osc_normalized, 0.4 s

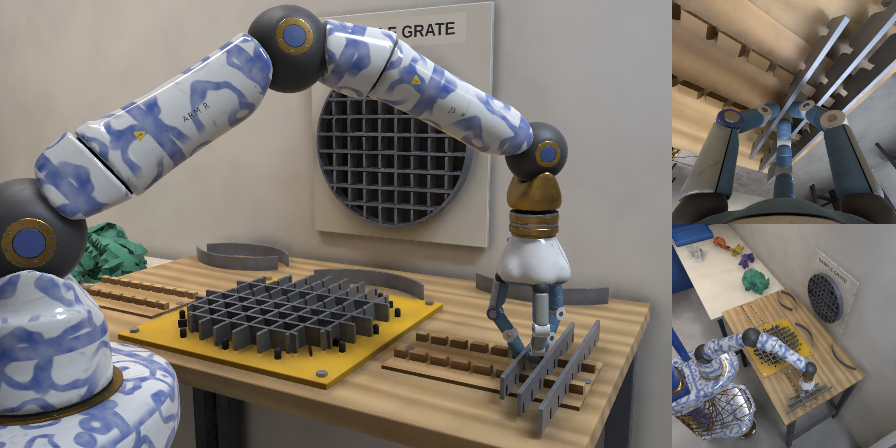R 486 -395 38, 0 -1 -100, 0 -100 1, 13, tips 0 -15 147, 12 7 147, -13 7 147. Base. Camera -335 -613 354, 84 52 -18, 53 -85 -2

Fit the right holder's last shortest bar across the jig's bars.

[-0.001, -0.003, -0.044, 0.000, 0.000, 0.000, 0.94, 0.000, -0.013, 0.001, -0.001, -0.001, 0.001, 0.033, -0.024, -0.004, 0.000, 0.000, 0.000]
